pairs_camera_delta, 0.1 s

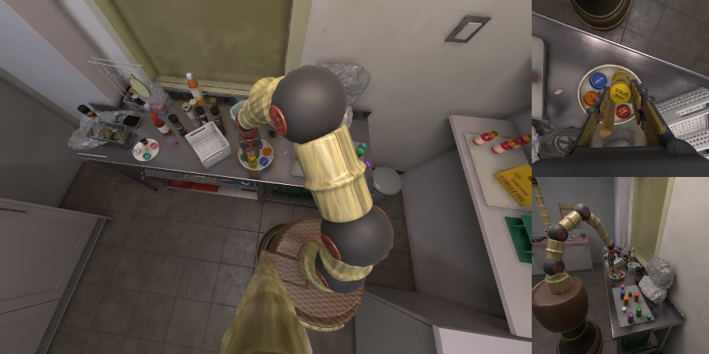R -71 -107 905, -1 36 93, -97 22 -9, 40. Base. Camera 923, 0 -36 -93

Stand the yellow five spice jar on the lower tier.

position x=+0 y=+3 z=+4 grip=-6
